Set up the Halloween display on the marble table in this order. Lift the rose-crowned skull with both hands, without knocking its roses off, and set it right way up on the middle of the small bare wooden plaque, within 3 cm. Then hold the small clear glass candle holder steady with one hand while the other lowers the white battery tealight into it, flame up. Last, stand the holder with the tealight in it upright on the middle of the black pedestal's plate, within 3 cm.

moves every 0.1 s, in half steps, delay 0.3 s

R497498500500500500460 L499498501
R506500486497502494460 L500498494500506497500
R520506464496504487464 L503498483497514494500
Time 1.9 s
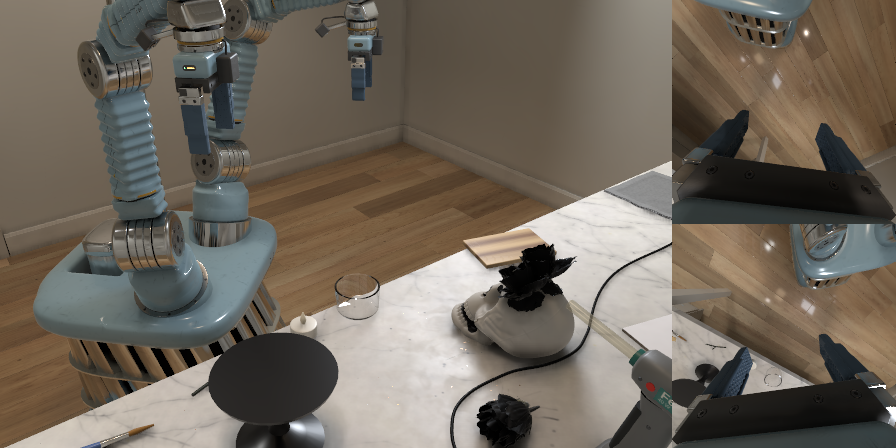C529 R453584464500600500519500598094e404567511 L513607592500600500519500598094e445572628

R536512437493508479500 L506496469497522491500
R548518417489514472500 L510498459497530489500
R555520410489518469500 L512498455496534487500
R556518412491520467500 L513498456496534487500
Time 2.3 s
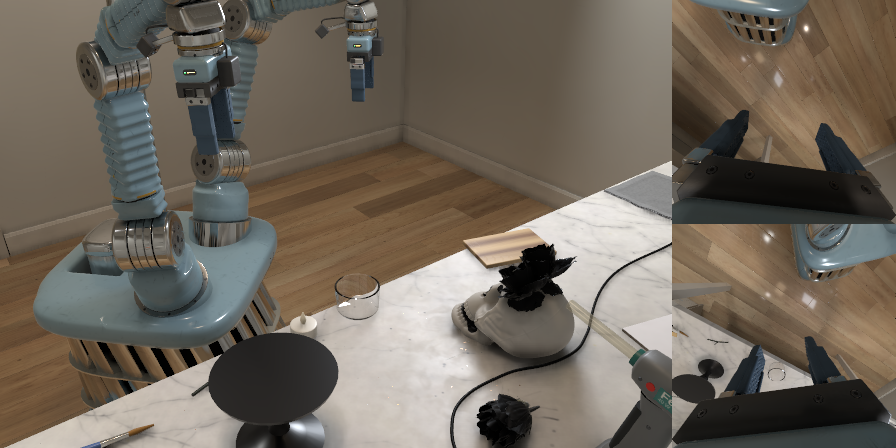C529 R456585458506600498521501598051e404567510 L513607590502600499526501597094e445572627

R554518414492522466500e509502472 L513498456497534486500
R551516420493524467500e507502476 L512500458499534484500
R549516424498526469500e506504472 L511500456499534484500
R549514430500526469500 L512498455499534484500
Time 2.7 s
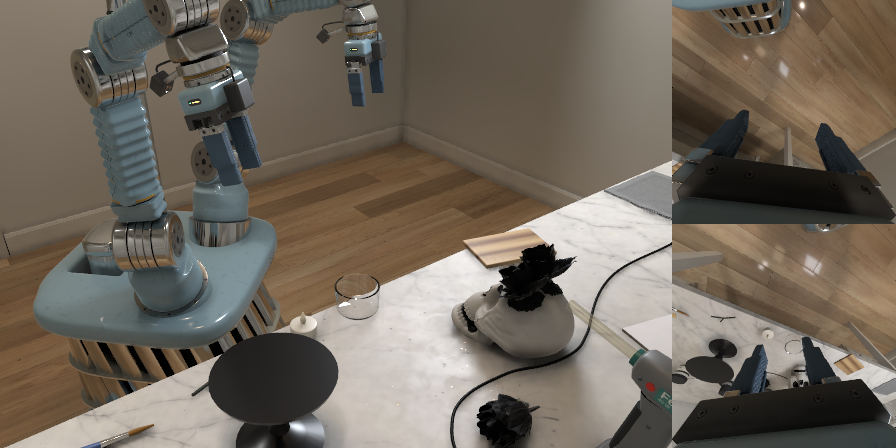C529 R467590440527596489534501594050e405567502 L516607581510599495548499588094e446572626

R548514437502526470500 L513498456502534484500
R545512443503528472500 L513498459502534484500
R540512447506528472500 L512498458502534484500
R539510451509528472500 L512498458503534483500
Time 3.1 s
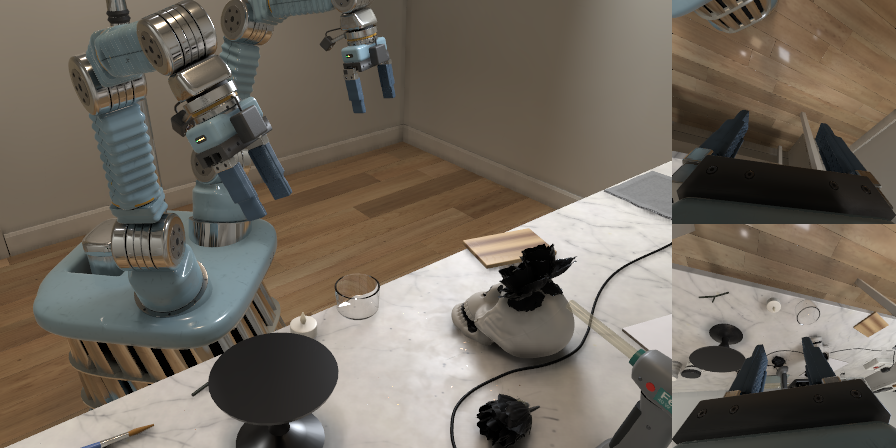C529 R478594424544588482550493586050e406568496 L519608571520598491568493573094e446571624

R539510454510528473500 L513498456504532482500
R537510458512528475500 L512498458504532482500
R536510462513526473500 L513500459504532482500
R534508467514526475500 L513500459504532482500
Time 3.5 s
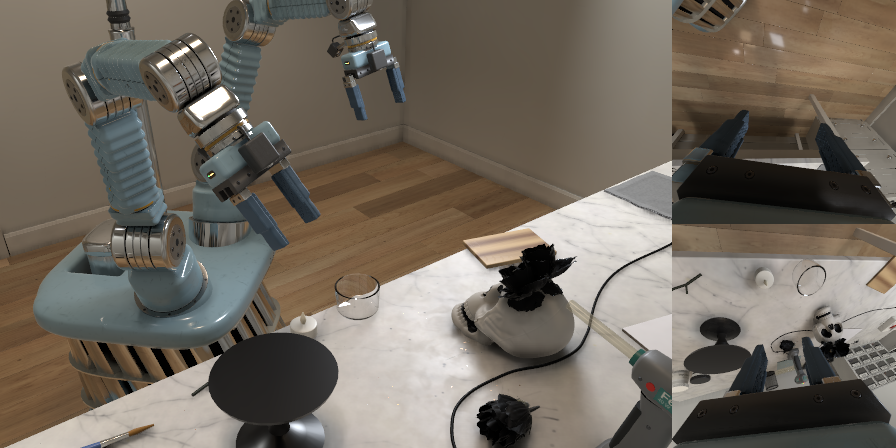C529 R487597413556579477563477574050e406570489 L522608562528595488583482553094e448571621

R532508469517526475500 L515498458506532483500
R530506471519526476500 L513498459507532482500
R529506475519526476500 L513500459509530480500
R529506478520524478500 L513500459509530480500
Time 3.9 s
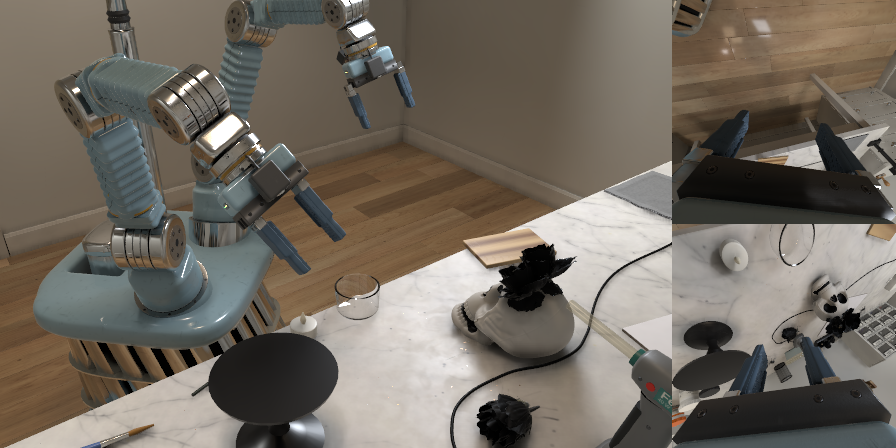C529 R495600405564571473570458557050e406572482 L525609553537591484590469532094e449571619

R527506479520524478500 L513498459509530480500
R524506479522524479500 L513498459509530480500
R524506485522524479500 L513500459510530479500
R524506485523522481500 L515500461512528480500
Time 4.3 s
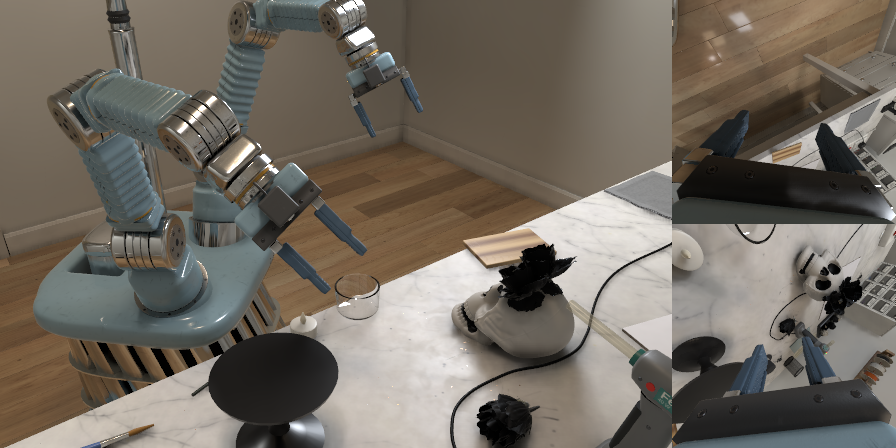C529 R501602399570565471571439537050e405574475 L529609543545587480589455509094e451572616

R523504486524522479500 L515498461513528479500
R521504488524522479500 L516498459513528479500
R520504492524520479500 L513500459513528479500
R520506492526520481500 L515500461513526479500
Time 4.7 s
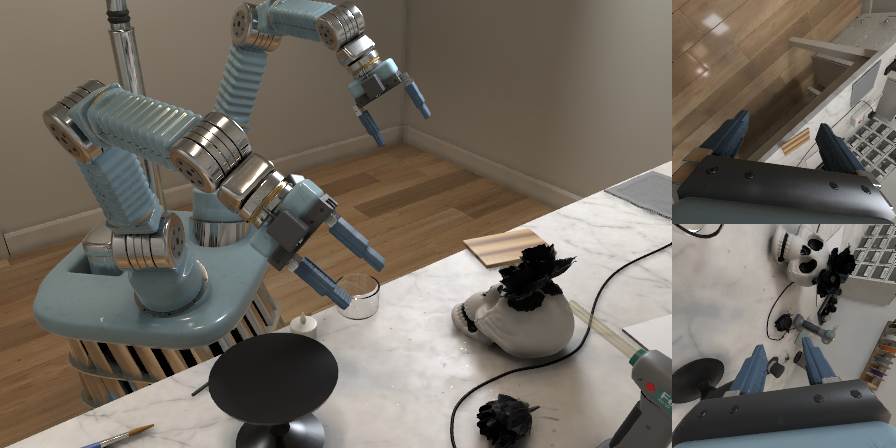C529 R507604395574559469565425513050e405577470 L532609534553582477581444486094e453572612

R520506492527520482500 L515500461514526478500
R520504495527520482500 L515500461514526478500
R518504496527520482500 L515498461514526478500
R518502496527520482500 L515500461516524476500
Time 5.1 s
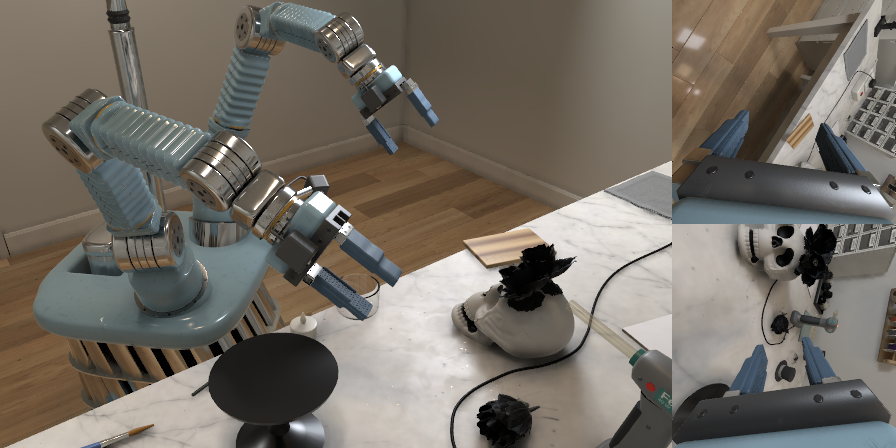C529 R511606392578554468554416489050e406579466 L535610525560576474567435464094e456573608

R517504497527520482500 L515500461516524476500
R517504497529520483500 L515500461517524478500
R517504500529518483500 L516500462519522476500
R517502500529518483500 L516500462519522476500
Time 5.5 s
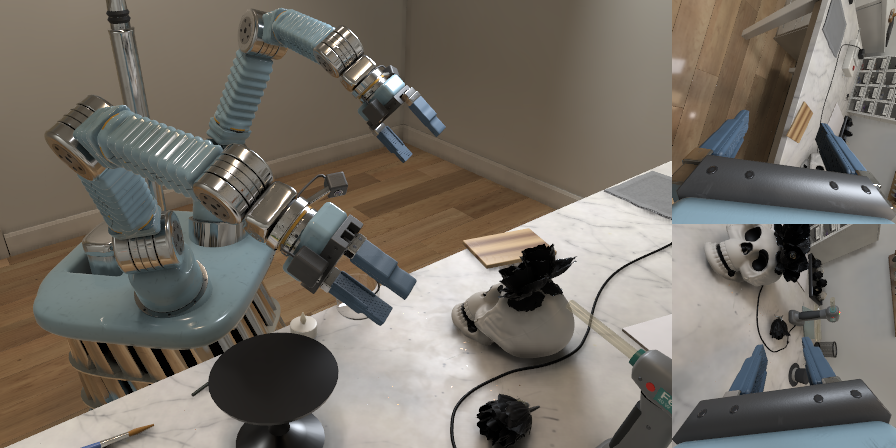C529 R516608391580551467539415464050e408581463 L539611516567568470547431445094e458575603

R514504500529518483500 L515500463519522476500
R516502502529518483500 L515500463519520476500
R514504503530518485500 L515502461520520475500
R514502503530518485500 L516500462520518475500
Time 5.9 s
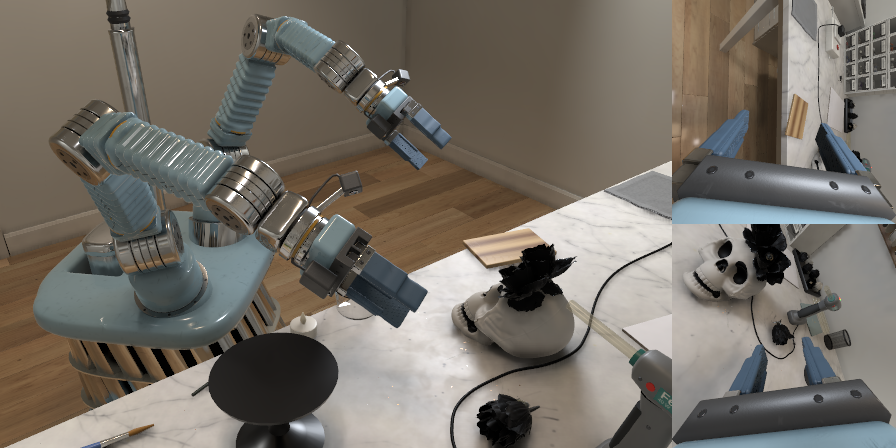C529 R520610390581548466522422442050e410582461 L543611508572561468525433430094e460576597

R514502506529518483500e506506492 L517500463520518475500
R514502506530518485500 L516502462520518475500
R513504504530518485500 L516502462520518475500
R515502507530518485500 L516502465522516473500
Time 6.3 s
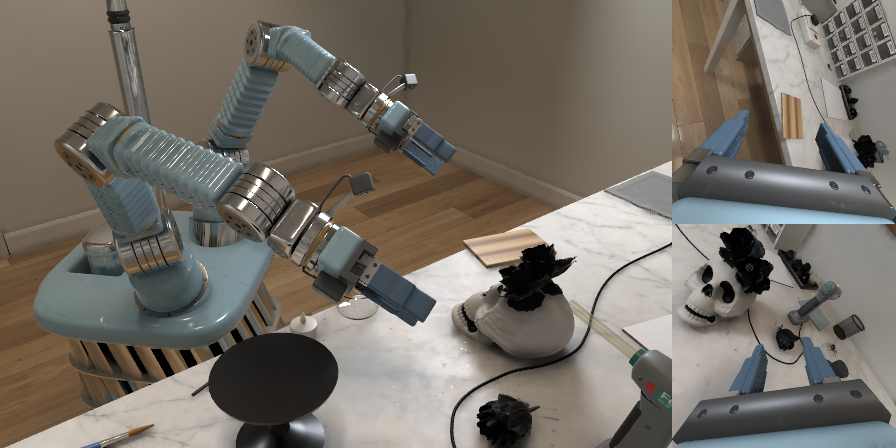C529 R523611390582546466505435424050e412583461 L546612499578553466503443418094e462579591

R514502509530518485500 L516502465522516473500
R513502507531516486500 L517502463523514475500
R511502509531516486500 L519502465523512475500
R511502509531518486500 L517504463523514475500
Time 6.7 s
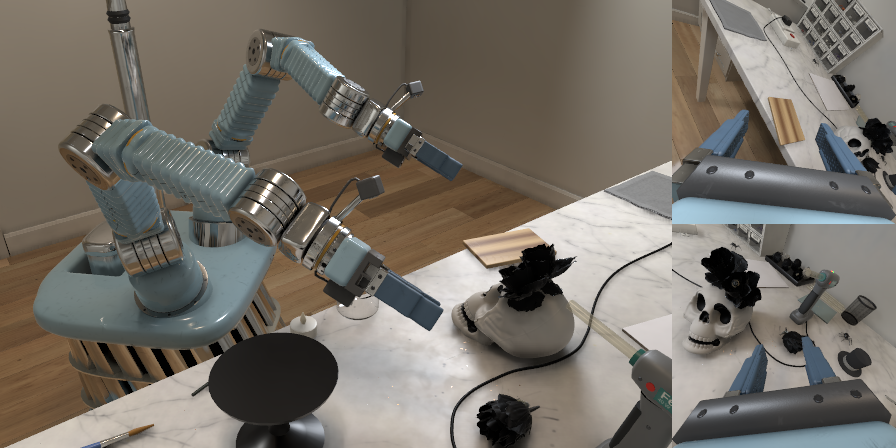C529 R526613391582545465488454412050e413584460 L550613491582544463483458411094e464582584

R510502510530518485500 L516504465524514473500
R511502509530516485500 L517502466523512472500
R510502507528514486500 L516502468519510476500
R508500509523512489500 L513502476516506482500
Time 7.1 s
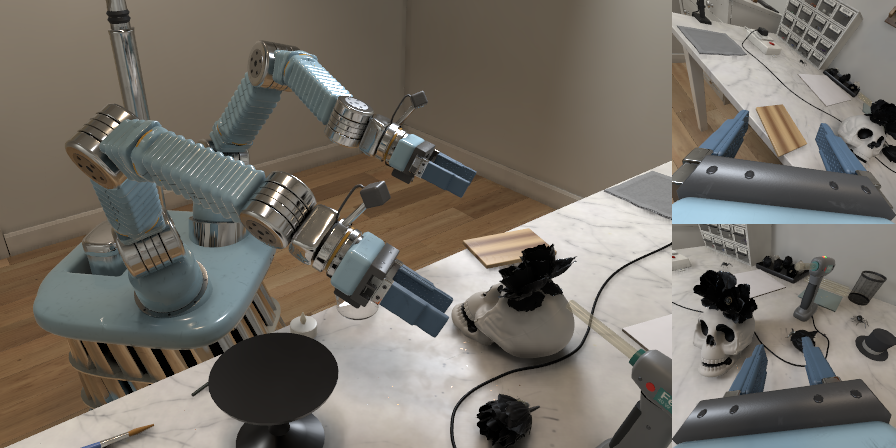C529 R529614393582545465473477407050e416584460 L554615483586535462468479408094e466586577

R504498507514508495500 L509500486512504486500
R501496504509504497500 L504498493506502492500
L501496499503502497500
hold
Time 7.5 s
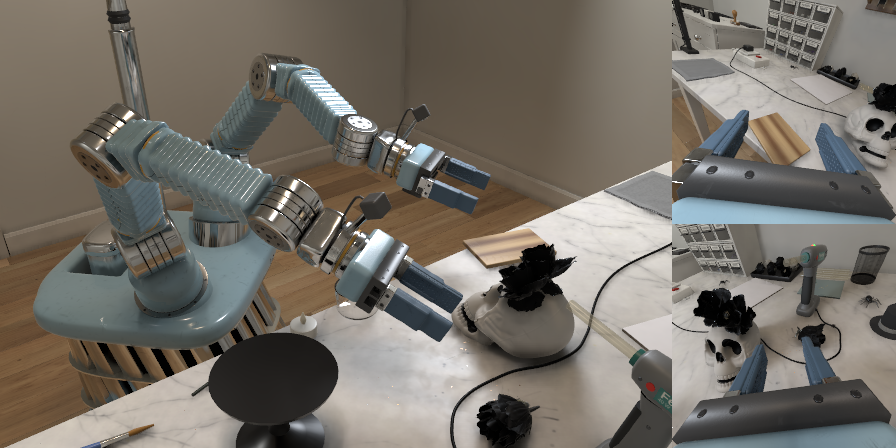C529 R531615394583544465462498407050e417584461 L558616477588527461460497408094e467590570

R499494504
hold
hold
R499496501
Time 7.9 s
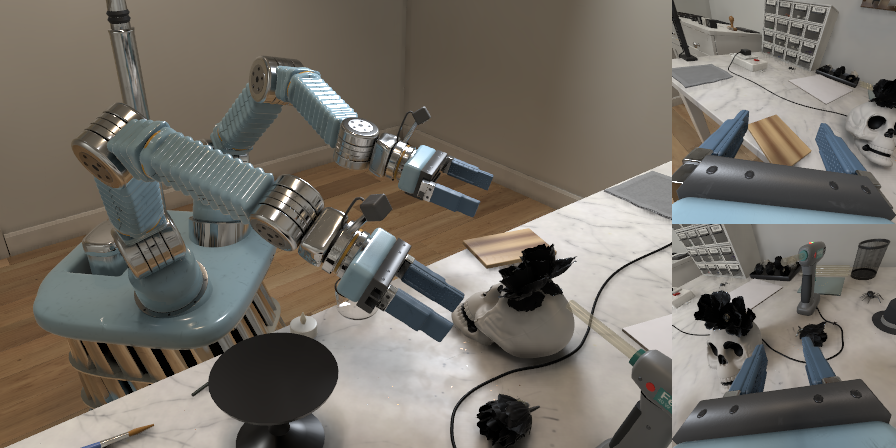C529 R532615394583544465461500408050e418584461 L558616476588526461459501409094e467591568

hold
R497494503 L496494504
R497492503
hold
L500496503
hold
R500498503500502500486
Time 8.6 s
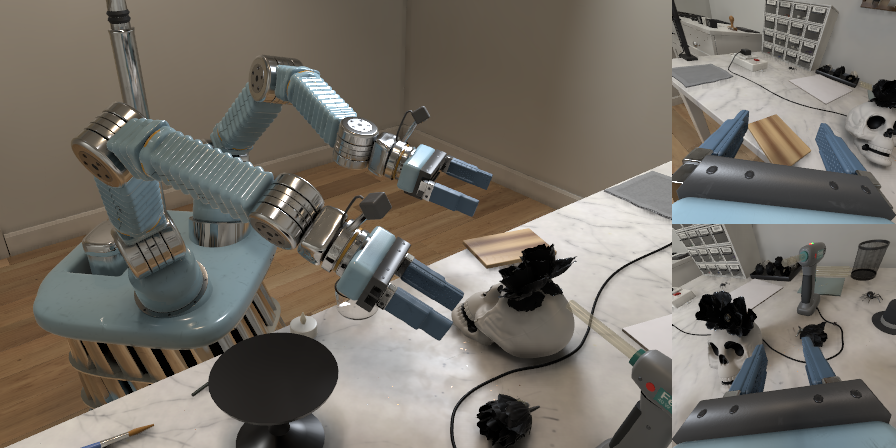C529 R531615394583544465461500408050e417583461 L558616476588526460459500409094e467591569

R513506502499502499500 L503498500
R528516500499500496500 L509502497
R543530495497500494500 L514508495
R552538494496500493500 L516508493
R555540494496500493500 L517508495
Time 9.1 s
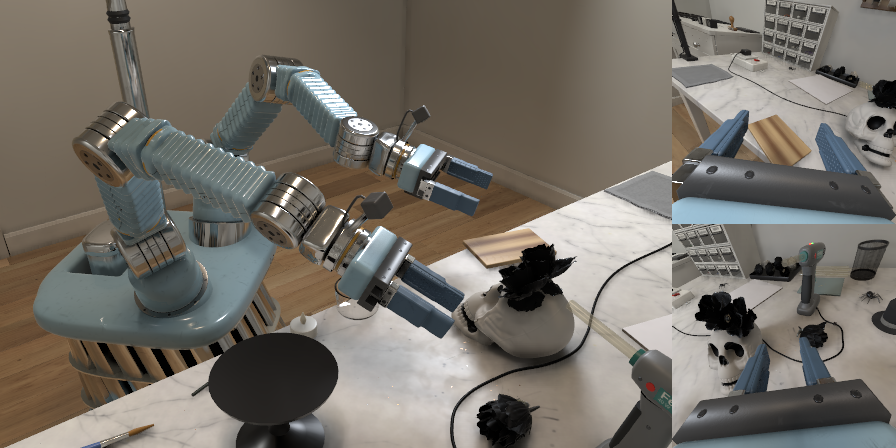C529 R533615394583544465461500408036e418584461 L558616476588526460459500409094e467591569

R554540492497502494500 L516508493
R543536492499502496500 L517508492
R534528498 L518508493
R525518503 L517508495
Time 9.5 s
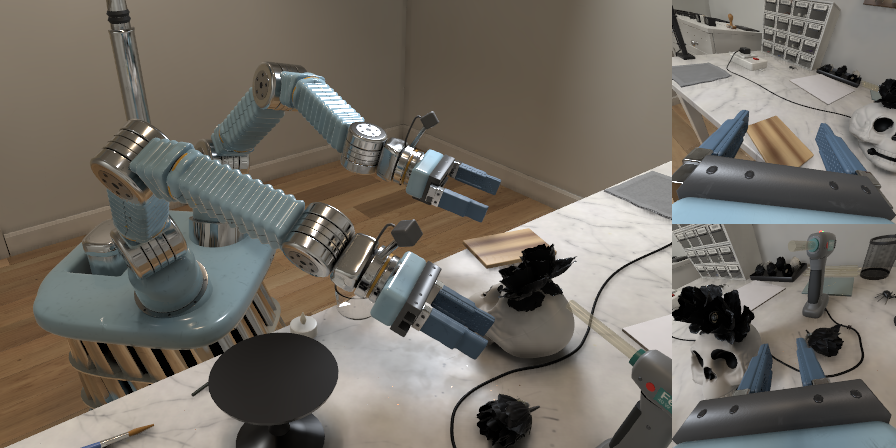C529 R543624393585539464461500408036e426589456 L562618474588526460459500409094e469594566

R522512512499498499500 L517508495
R518504521499494499500 L517508492
R517500529500490500500 L517508492
R518494536500486500500 L517510495
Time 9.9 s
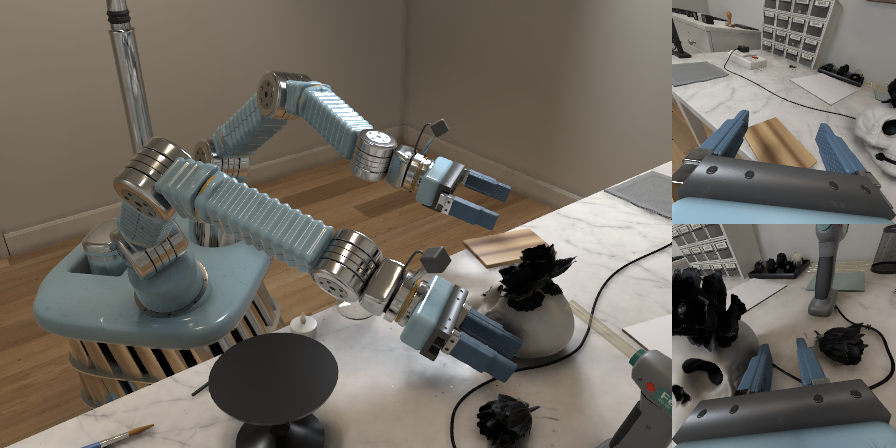C529 R552631392585538463460500408036e434595454 L566621472588526461459500409094e472600563

R516494537500486500500 L516510496
R515496536500486500500 L516510493
R516496537500486500500 L517508495
R515496536500486500500 L516510493
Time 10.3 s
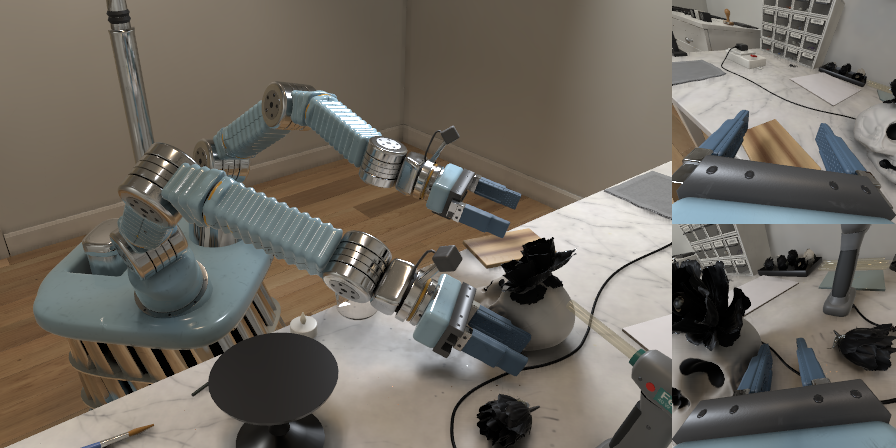C529 R556632397587537469466500406036e434596452 L570623470588526460459500409094e474603561

R514496540500486500500 L514510492
R511496540500488500500 L513512490
R508494537500492500500 L513512490
R505494537 L507508490
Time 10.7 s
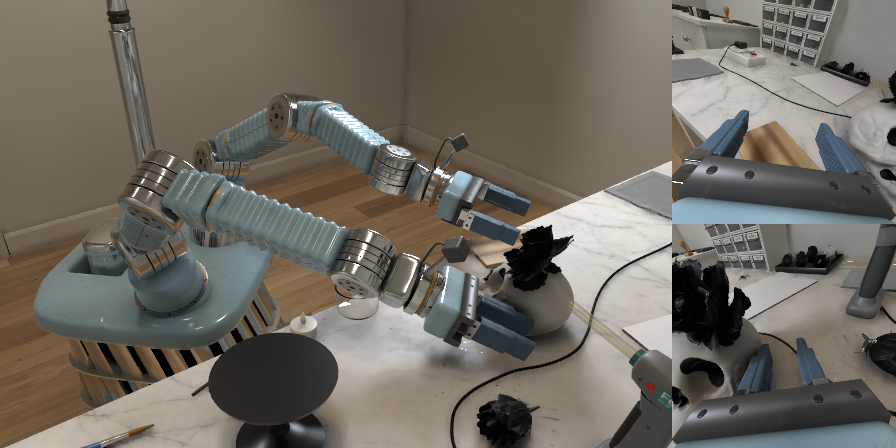C529 R559632404590538478476500403036e434598451 L574626469588526461459500409094e476609558

R502494537 L503504492
R501496538 L499500493
R501496535 L497498494
R501496524 L494498494
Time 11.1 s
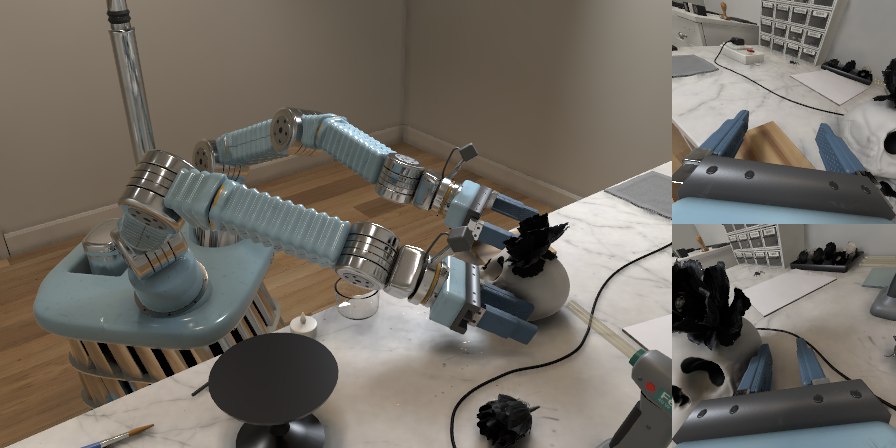C529 R561632412591538483482500402036e434597451 L576629466588526461459500409094e478615554

R503496517 L496496496
R501496510 L496498496
R501496510500498500500 L496498496
hold
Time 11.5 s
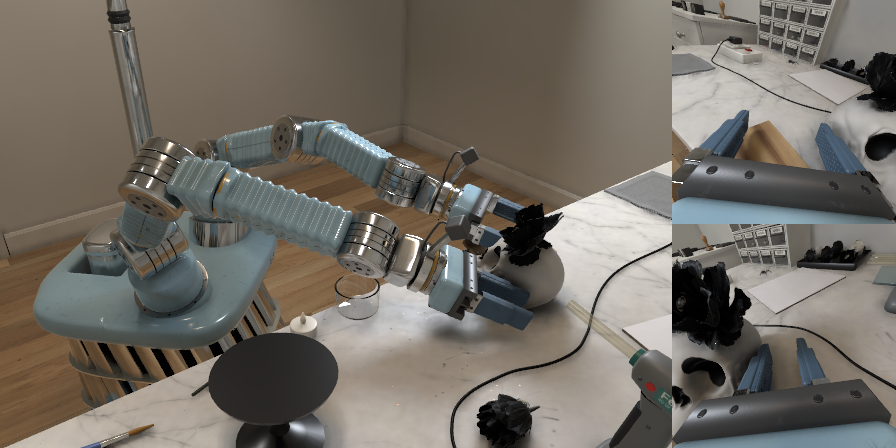C529 R562632418591538483482500402036e434594454 L576630464588526460459500409094e478619552

R500498511
hold
hold
R503486514500496500500 L494486503
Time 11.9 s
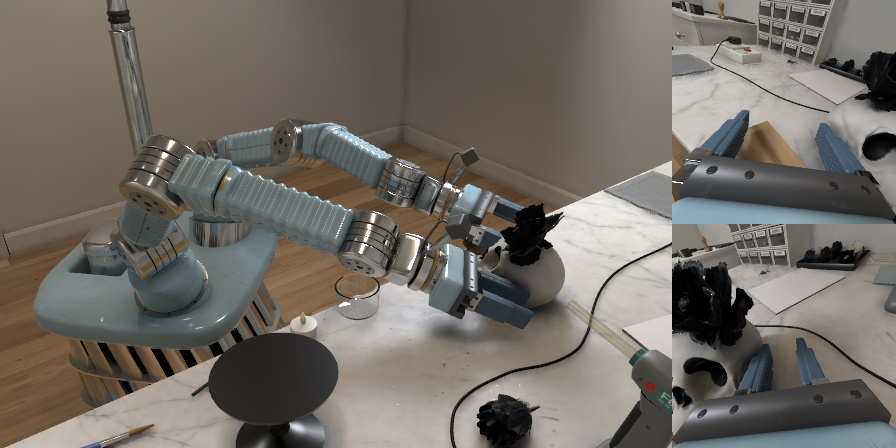C529 R562632418591537482481500402035e434594455 L576630463588526460459501409093e478620552

R505472520500494500500 L494474508497496500500
R514460534500488500500 L494460525497490500500
R525454551500480500500 L494456545499484499500
R537460575500472500500 L493460571500476500500
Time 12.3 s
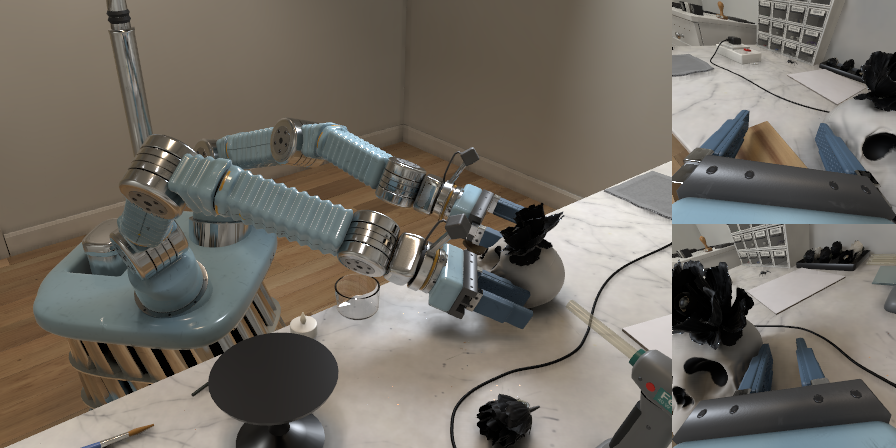C529 R562631419591537482481500402035e434594455 L576629464588526460459501409093e478619552

R545470593500466500500 L493472588499468501500
R549486603500462500500 L492482595497464500500
R549494603500462500500e545542489 L490494593497464500500
R541504594500466500500e544544488 L492504581499468501500
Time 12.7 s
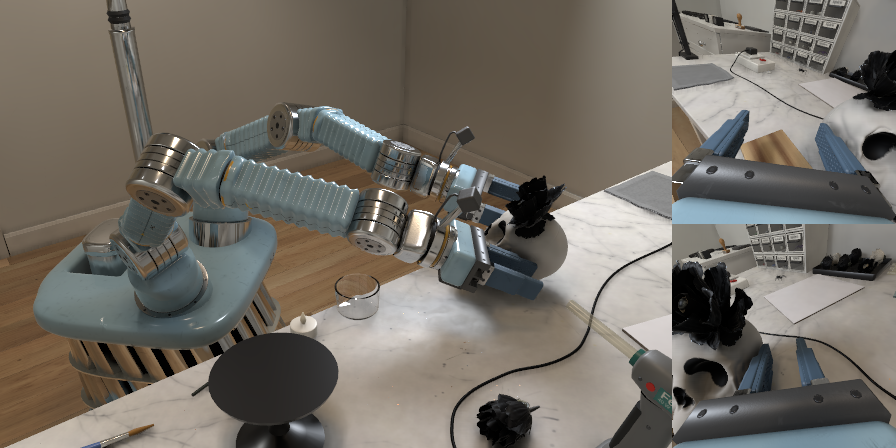C529 R568623429593538495494500400035e438595456 L576621475593526472471501404093e475607558

R531512578500472500500 L493512565500474500500
R522518560501480499500 L495520544500482500500e503500503
R514522543501486499500 L497522528497486500500e506506500
R505520526500490500500 L498522513
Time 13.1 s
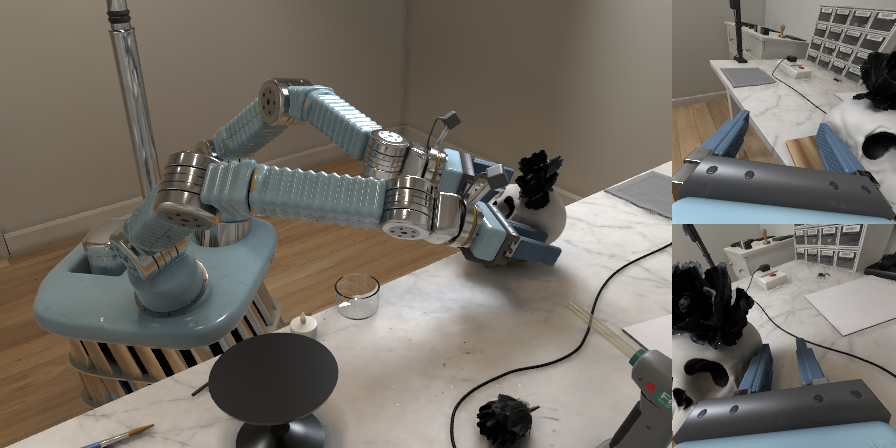C529 R577623445592538514515500401035e445601455 L575621492596526492491500400093e472600562

R500516517 L497516503
R497510511 L499510499
R497506511 L499506499
R497502511
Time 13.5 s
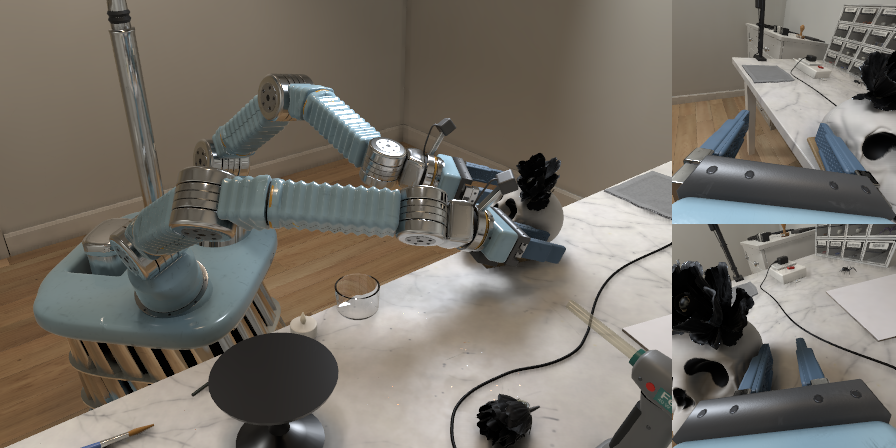C529 R581628452590538522524500403035e449605454 L575626499597526501501500400093e472599563

hold
L500500497
hold
hold
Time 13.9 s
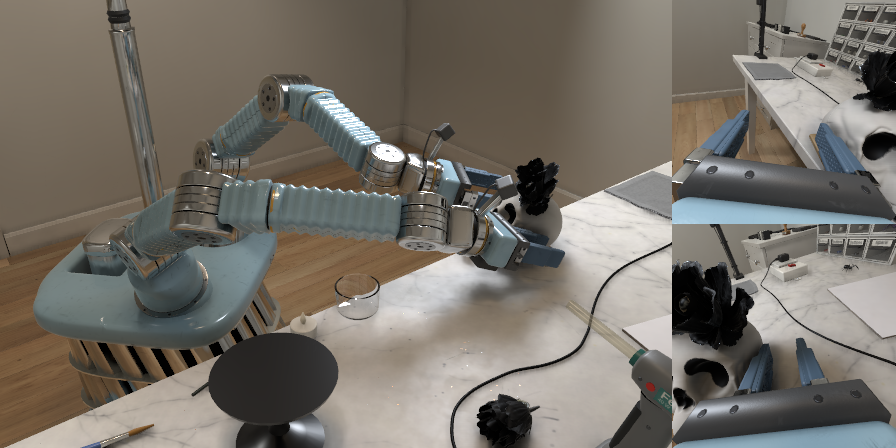C529 R581630452590537522524500403035e449606453 L574628499597526501501500400093e472599563

R499500501500496500493 L500500506
R497498494 L496498513
R489488483499498501500 L484490518501500501500
R476470478496498504500 L469478519501504504500
R456450475488494514500 L446458516504514510500
